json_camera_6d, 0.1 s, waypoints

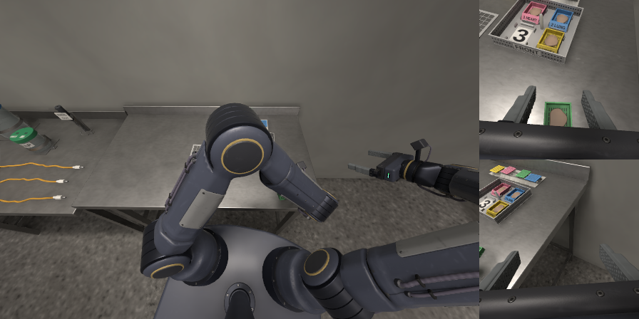R 465 0 605, -42 -24 87, 86 -43 29, 110. L 180 72 638, -13 -21 97, 98 -14 10, 63. Base. Camera 656, 0 -57 -82
{"right": {"position": [0.465, 0.000, 0.605], "rotation": [-0.301, -0.871, -0.388, 0.856, -0.426, 0.293], "gripper": 0.110}, "left": {"position": [0.180, 0.072, 0.638], "rotation": [-0.115, -0.967, -0.228, 0.984, -0.141, 0.104], "gripper": 0.063}, "base": [0.000, 0.000, 0.000]}

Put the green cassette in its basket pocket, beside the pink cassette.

{"right": {"position": [0.465, 0.000, 0.606], "rotation": [-0.299, -0.872, -0.388, 0.854, -0.426, 0.299], "gripper": 0.110}, "left": {"position": [0.190, 0.110, 0.633], "rotation": [-0.143, -0.959, -0.245, 0.976, -0.178, 0.127], "gripper": 0.063}, "base": [0.000, 0.000, 0.000]}
